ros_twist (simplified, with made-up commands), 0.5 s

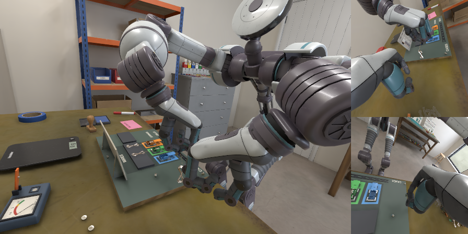R 657 172 107, 2 0 -100, -91 42 -2, 0, tips 24 49 133, 28 65 136, 9 56 79. L 694 341 106, 0 0 -100, -50 87 0, 3, tips 24 -42 133, 27 -76 136, 9 -54 93. Base. Camera 918 526 357, -53 -79 -31, -84 53 9

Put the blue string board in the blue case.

right_twist: {linear: {x: 0.033, y: -0.138, z: -0.007}, angular: {x: 0.08, y: -0.09, z: -1.65}}
right_gripper: {position: 0.000}
right_thumb: {thumb_x: 0.000, thumb_y: 0.000, thumb_z: 0.000}
right_index: {index_x: 0.000, index_y: 0.000, index_z: 0.000}
right_middle: {middle_x: 0.000, middle_y: 0.000, middle_z: 0.000}
left_twist: {linear: {x: 0.000, y: 0.000, z: 0.000}, angular: {x: 0.00, y: 0.00, z: 0.00}}
left_gripper: {position: 0.003}
left_thumb: {thumb_x: 0.000, thumb_y: 0.000, thumb_z: 0.000}
left_index: {index_x: 0.000, index_y: 0.000, index_z: 0.000}
left_middle: {middle_x: 0.000, middle_y: 0.000, middle_z: 0.000}
cmd_vel: {linear: {x: 0.000, y: 0.000}, angular: {z: 0.000}}
